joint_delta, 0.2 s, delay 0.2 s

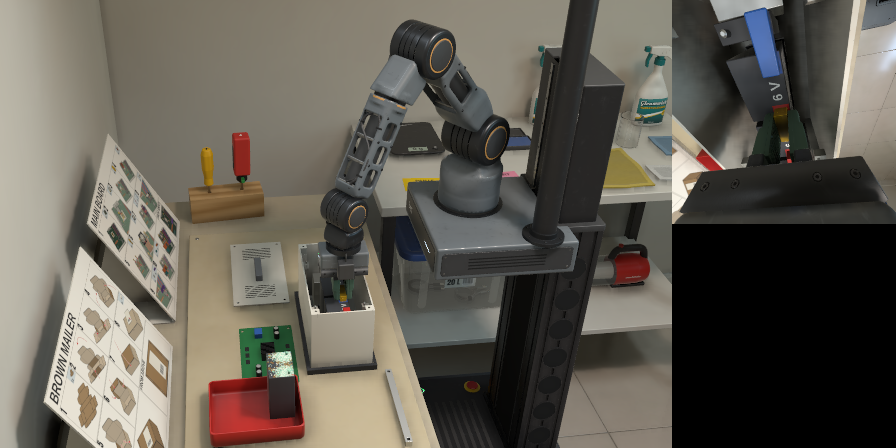R joints -36 33 117 0 29 -54, 384 237 935, 0 0 -100, -100 0 0, 14. Torso joints 592. Base. Camera 595 1575 1920, -12 -84 -52, -99 13 2

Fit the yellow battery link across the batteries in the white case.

R500503500500497500515 B500500500
